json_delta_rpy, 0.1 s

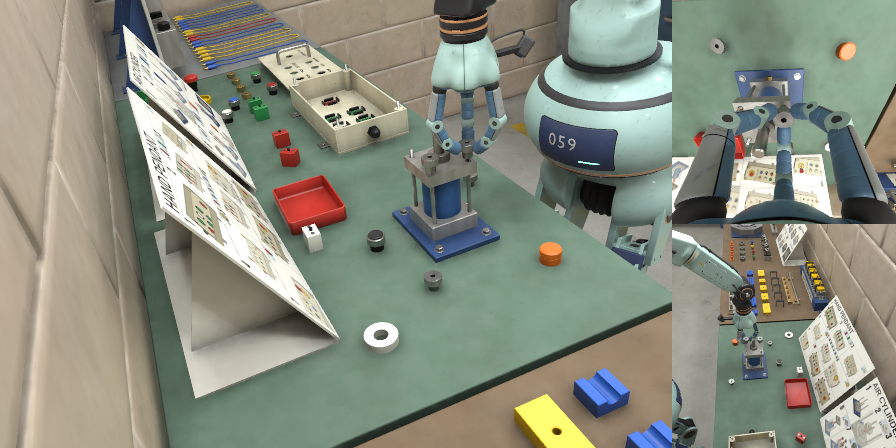R 419 0 155, 0 0 -100, 83 56 0, 19, tips 0 -17 146, 15 8 147, -16 9 146. Base. Camera 1046 455 546, -52 -65 -55, -71 69 -15

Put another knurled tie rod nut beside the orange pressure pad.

{"arm": {"position": {"x": -0.1, "y": 0.0, "z": 12.9}, "grip": 0.03}}
